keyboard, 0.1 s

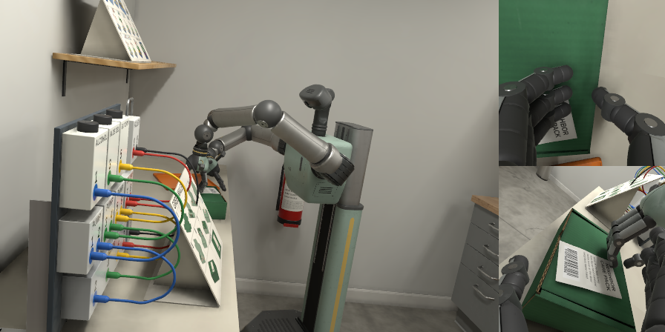R -95 484 1898, 22 22 -95, -71 -63 -31, 123, tips 0 -69 147, 23 76 146, 0 71 148, -23 76 146. L -171 508 1772, -10 99 -2, -97 -11 -22, 20, tips 0 20 145, 23 -18 146, 0 -18 146, -23 -18 146. Base. Camera 1451, 3 21 98, 99 -13 0

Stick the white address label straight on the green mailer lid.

R> z4 ring 0 -2 1
